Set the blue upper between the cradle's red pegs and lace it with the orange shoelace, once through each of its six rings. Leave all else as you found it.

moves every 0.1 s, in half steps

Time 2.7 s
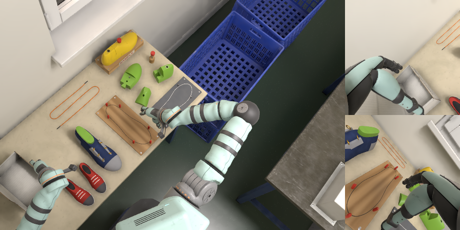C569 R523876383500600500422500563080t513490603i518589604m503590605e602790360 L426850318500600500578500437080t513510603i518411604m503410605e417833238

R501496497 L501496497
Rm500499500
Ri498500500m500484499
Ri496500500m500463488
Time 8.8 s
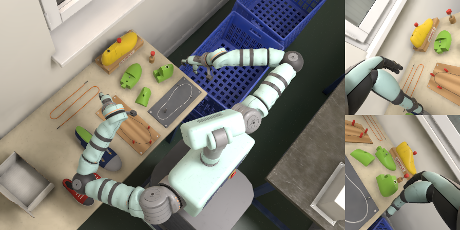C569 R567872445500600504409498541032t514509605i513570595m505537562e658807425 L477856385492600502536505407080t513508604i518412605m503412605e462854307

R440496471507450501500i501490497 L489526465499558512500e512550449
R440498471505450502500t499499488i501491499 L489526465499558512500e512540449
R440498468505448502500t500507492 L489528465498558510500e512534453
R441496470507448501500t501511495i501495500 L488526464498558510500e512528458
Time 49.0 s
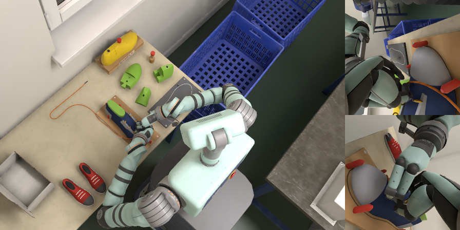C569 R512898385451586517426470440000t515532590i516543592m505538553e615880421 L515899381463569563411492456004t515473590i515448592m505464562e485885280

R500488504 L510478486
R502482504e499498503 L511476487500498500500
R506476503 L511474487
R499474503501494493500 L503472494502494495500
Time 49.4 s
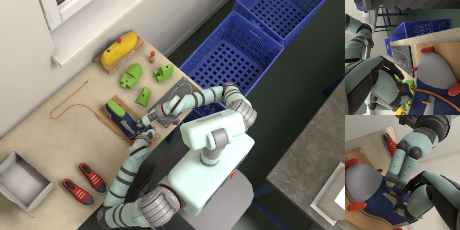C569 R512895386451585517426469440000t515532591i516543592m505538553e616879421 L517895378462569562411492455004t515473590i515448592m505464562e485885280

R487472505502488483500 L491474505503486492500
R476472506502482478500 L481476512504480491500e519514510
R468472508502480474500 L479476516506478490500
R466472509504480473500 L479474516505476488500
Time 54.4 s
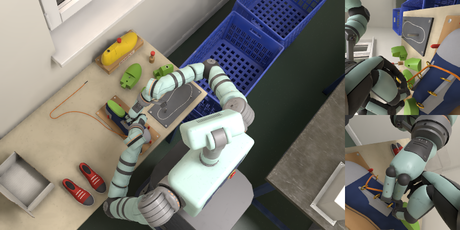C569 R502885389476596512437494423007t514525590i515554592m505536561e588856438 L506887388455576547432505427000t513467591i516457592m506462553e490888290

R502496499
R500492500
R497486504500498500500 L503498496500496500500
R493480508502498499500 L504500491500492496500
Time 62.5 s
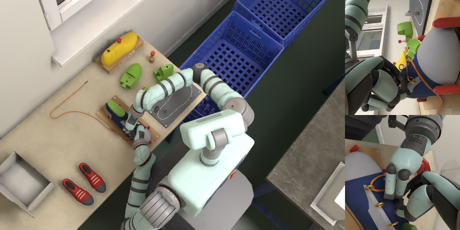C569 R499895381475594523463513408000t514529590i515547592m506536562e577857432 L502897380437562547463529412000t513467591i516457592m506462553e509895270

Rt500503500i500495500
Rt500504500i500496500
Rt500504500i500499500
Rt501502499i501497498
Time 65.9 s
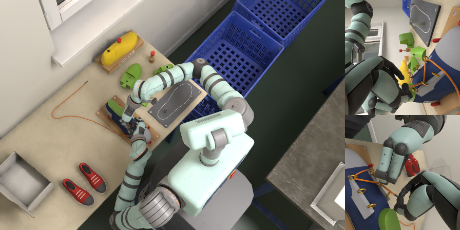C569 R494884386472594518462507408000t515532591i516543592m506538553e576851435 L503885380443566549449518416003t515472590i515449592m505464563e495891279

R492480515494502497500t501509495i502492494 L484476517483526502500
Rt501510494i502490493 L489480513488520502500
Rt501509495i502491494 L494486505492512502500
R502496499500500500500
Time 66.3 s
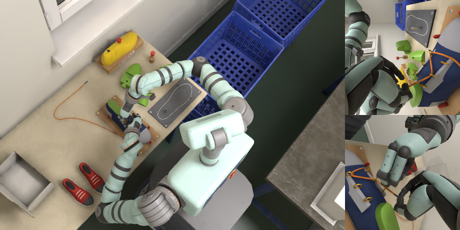C569 R492881389474595515461503408000t515532591i516543592m506538553e575849436 L500881384451571551434507425003t515472590i515449592m505464563e482883285

L502496499
hold
hold
L500498504502492499500t500502500i500498500
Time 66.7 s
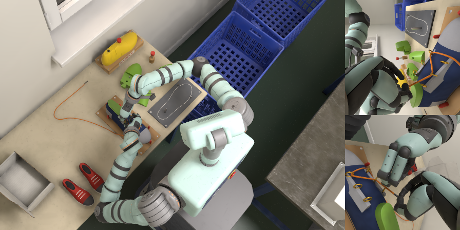C569 R492881389474596514460503408000t515532591i516543592m506538553e575849436 L499881384450571550434507425003t515472590i515449592m505464563e482883285

L497498508502484499500
L497500511502478499500
L497502515504472498500
L494502514504476500500
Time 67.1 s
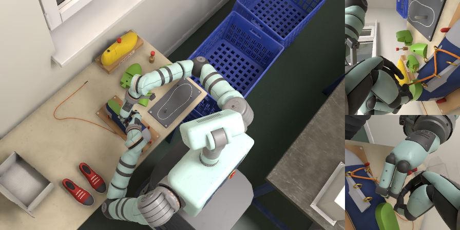C569 R492881389474596514460503408000t515532591i516543592m506538553e575849436 L498882387443571542449510415006t514474590i515447592m505464563e489887289

L493502513503482501500
L493504508
L493504504
R501498497
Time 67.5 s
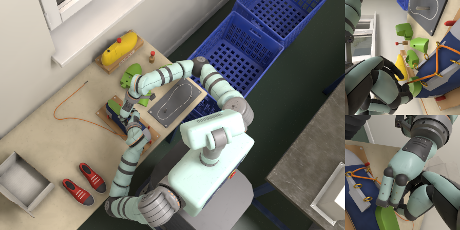C569 R492881389474596514461503408000t515532591i516543592m506538553e575849436 L496883389441570539454510412006t514474590i515447592m505464563e492889291

hold
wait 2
Lt500495500i500505500
hold
Li500505500
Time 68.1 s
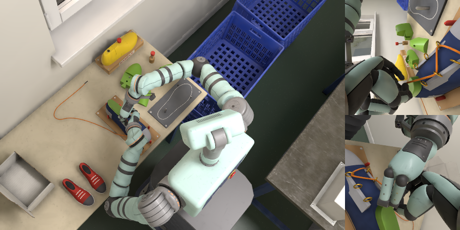C569 R492881389474596514461503408000t515532591i516543592m506538553e575849436 L496883389441570539454510412001t514471590i515450592m505464563e491889291

Li501505500
Lt500501500i501505499
Lt500503500i501505499
Lt501497499i501504498m500500499
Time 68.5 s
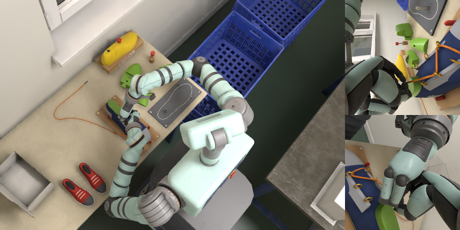C569 R492881389474596514461503408000t515532591i516543592m506538553e575849436 L496883389441570539454510412000t514471590i516456591m505464563e491889291

Lt501491496i501507495m500500497
Lt500498500i500501500m499500500
Lt500499500i500501501m500500501
Lt500497499i500503499m500500499
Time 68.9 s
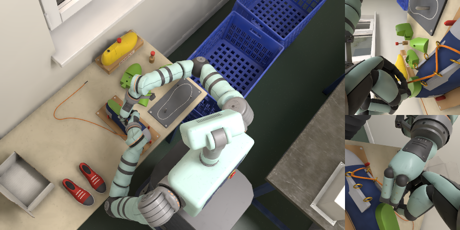C569 R492881389474596514461503408000t515532591i516543592m506538553e575849436 L496883389441570539454510412000t515468590i516458591m505464562e491889291

Lt501496498i501504498
Lt501494498i501505497m500500497
Lt500498500i500501500m500500497
hold
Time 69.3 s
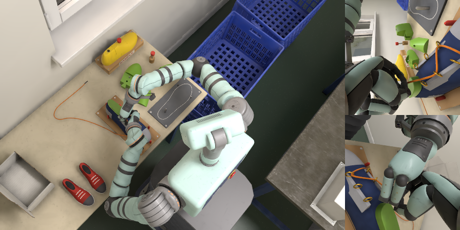C569 R492881389474596514461503408000t515532591i516543592m506538553e575849436 L496883389441570539454510412000t515467590i517459591m505464559e491889291

Lm500500498
hold
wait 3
Lt500499499
hold
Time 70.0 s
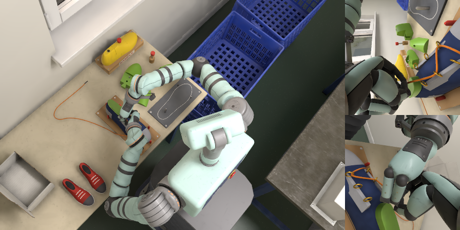C569 R492881389474596514461503408000t515532591i516543592m506538553e575849436 L496883389441570539454510412000t514468590i516458591m505464557e491889291

hold
Li500500499m500500501
Lt500502500i499495500m500500502
Lt500506501i499490501
Lt500507501i498489501m500500502
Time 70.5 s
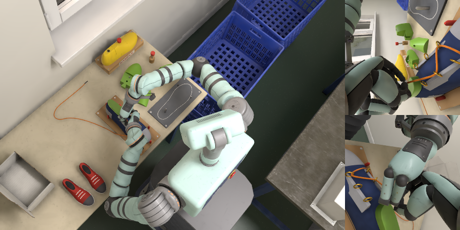C569 R492881389474596514461503408000t515532591i516543592m506538553e575849436 L496883389441570539454510412001t514471590i515452592m505464559e491889291

Lm500500502
hold
Li500499500m500500502
Lm500500502
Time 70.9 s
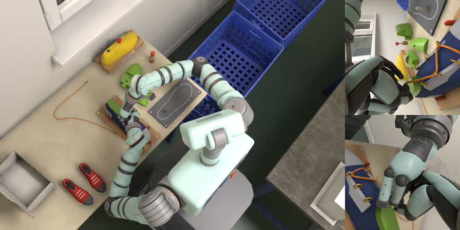C569 R492881389474596514461503408000t515532591i516543592m506538553e575849436 L496883389441570539454510412007t514475591i515446592m505464561e491889291

L502496499500498500500t500499500i500501500
L504496498
L509494495499498498500
L517488489496496497500
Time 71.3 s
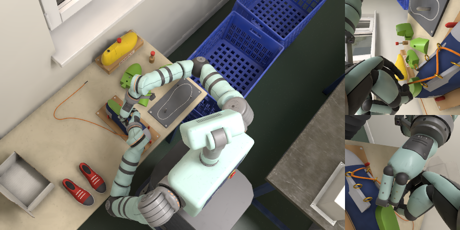C569 R492881389474596514461503408000t515532591i516543592m506538553e575849436 L497883388441571538455510411006t514474591i515447592m505464562e492889292

L520486487494494497500
L520488490494494497500
L512492494
hold
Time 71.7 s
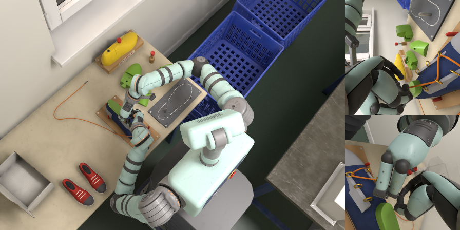C569 R493881389474596514461503408000t515532591i516543592m506538553e575849436 L500881386441573533458508409006t514474591i515447592m505464562e497891295

L504496498
Rt500507496i502493495
hold
hold
hold
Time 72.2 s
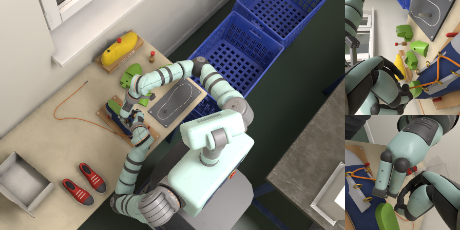C569 R492881389474596514461503408000t514532591i516543592m506538553e575849436 L501881386441573533458508409006t514474591i515447592m505464562e497891295

hold
hold
hold
hold
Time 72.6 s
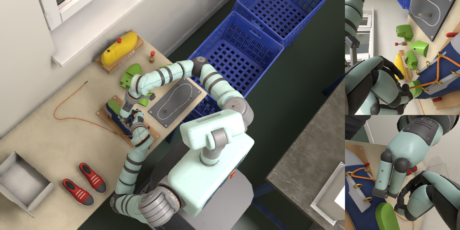C569 R492881389474596514461503408000t514532591i516543592m506538553e575849436 L501881386441573533458508409006t514474591i515447592m505464562e497891295

R502498499500506500500 L498498496500506500500
R502498499500514500500 L497500495500514500500
R500500500500522500500 L499502494501522502500
R501502502500526500500 L498502492501526502500
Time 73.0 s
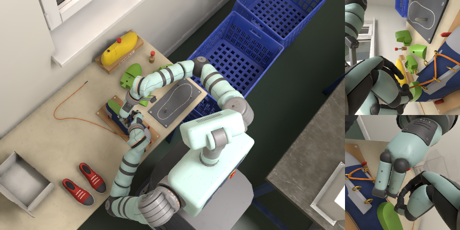C569 R492882389476596517451503413000t514532591i516543592m506538553e576849436 L500881386444573539449507414006t514474591i515447592m505464562e492889292

R501500502500526500500e505510497 L496502493501526502500
R500500500500526500500 L495502494504526503500
R502500499500522500500 L497502495503522501500
R503500501500516500500 L498502496501518502500
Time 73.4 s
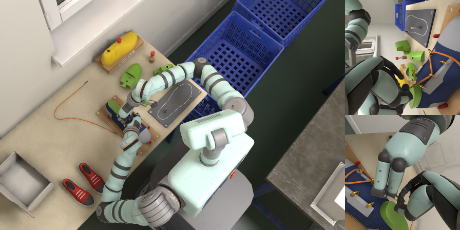C569 R492883390480596521435503424000t514532591i516543592m506538553e577851436 L499882385452571551433508426006t514474591i515447592m505464562e484884286

R503498501501508502500
L501498497
R502496499500500500500
hold
hold
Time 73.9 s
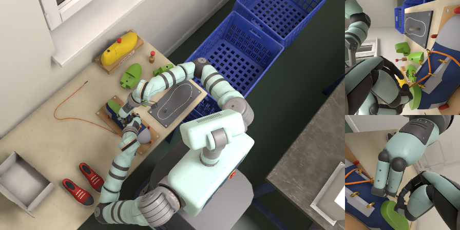C569 R493883390480596522433503426000t514532591i516543592m506538553e577851436 L499883385453571552431507428006t514474591i515447592m505464562e482883284

hold
hold
L499498503504506500500
L496500505511510499500
L489502506518514500500
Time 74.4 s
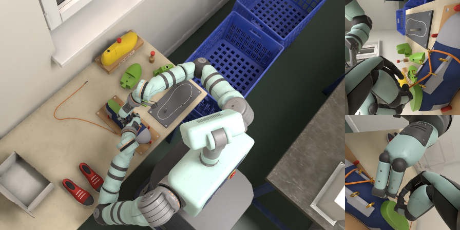C569 R493883390480596522433503426000t514532591i516543592m506538553e577851436 L499883385455570555429509430006t514474591i515447592m505464562e481882282

L489502508522518500500
L489502508521516498500
L489502510515510499500
R502498499 L492502511
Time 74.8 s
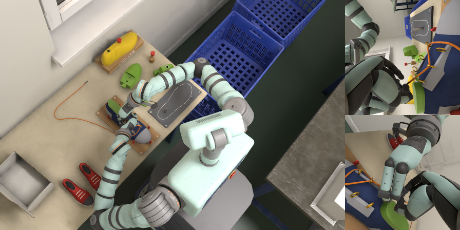C569 R492883390480596522433503426000t514532591i516543592m506538553e577851436 L496884388463560571422520441006t514474591i515447592m505464562e478880277

L495502507503502501500
L499500503
hold
hold
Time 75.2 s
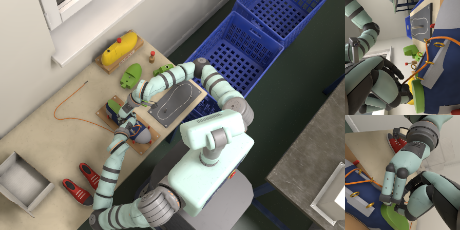C569 R493883390480596522433503426000t514532590i516543592m506538553e577851436 L495884389463559572421521442006t514474591i515447592m505464562e478879277

Lt501497500i501505500
hold
Lt500497500i501506500
Lt500497500i501506500
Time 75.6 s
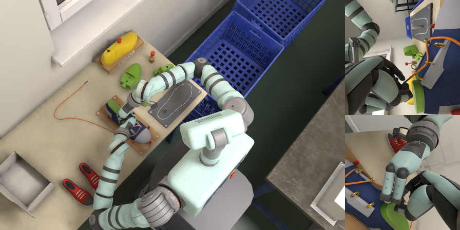C569 R492883390480596522433503426000t514532590i516543592m506538553e577851436 L495884389463559572421521442001t515471591i516452592m505464562e478879277

Li501505500
Lt500497500i500504499
Lt500496499i500505498
Lt500496499
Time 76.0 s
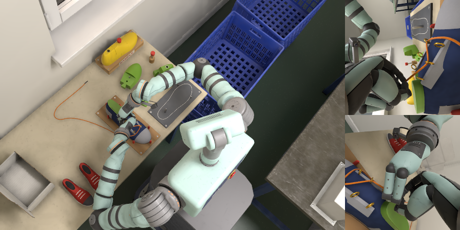C569 R492883390480596522433503426000t514532590i516543592m506538553e577851436 L495884389463559572421521442000t515469591i516456592m505464562e478879277

Lt500495499i501505498
Lt500497498i501504498
Lt501490494i502510493m500500498
Lt502484490i503515489m500500497
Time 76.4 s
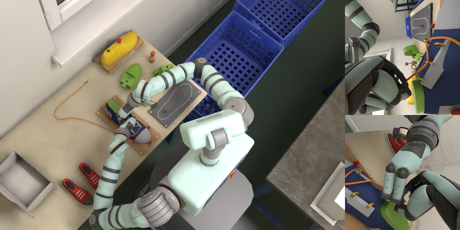C569 R493883390480596522433503426000t514532590i516543592m506538553e577851436 L495884389463559572421521442000t515468591i516457592m506464561e478879277

Lt502483489i503516488
Lm500500497
Lt501488493i502511492m500500497
Lt501491495i502508494
Lm500500497
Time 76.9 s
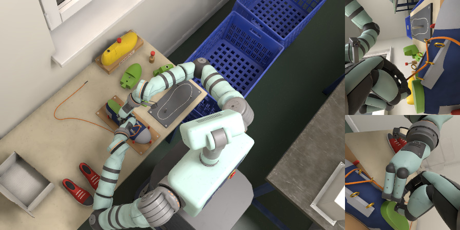C569 R492883390480596522433503426000t514532590i516543592m506538553e577851436 L495884389463559572421521442000t515467590i516458592m506464557e478879277

Li502509494
Lt501490494i502510493m500500498
Lm500500498
Rt502507496 Lt501489494m500499498
Rt501504498i501496498 Li502511492
Rt499500500i500499500 Lt501489493
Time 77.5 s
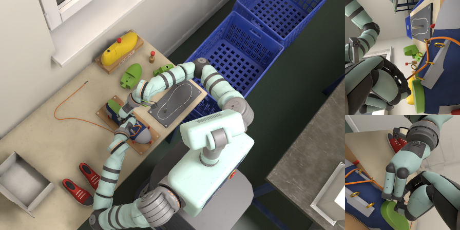C569 R492883390480596522433503426000t514532590i516543592m506538553e577851436 L495884389463559572421521442000t516467591i516458592m506463553e478879277

Rt500499500i500501500 Lt501488493
Rt500498500i500502500 Li502512491
Rt500497500i499503500
Rt500494500i499508500m500499503
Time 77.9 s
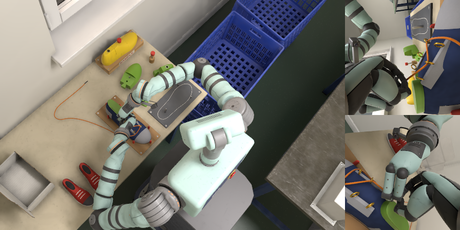C569 R492883390480596522433503426000t514530591i516545592m506538553e577851436 L495884389463559572421521442000t516467591i516458592m506463553e478879277

Rt501493500i499509499m500499506 Lt501487492
Rt501496500m500498506 Li503513490
Rm500500506
Lt501486492
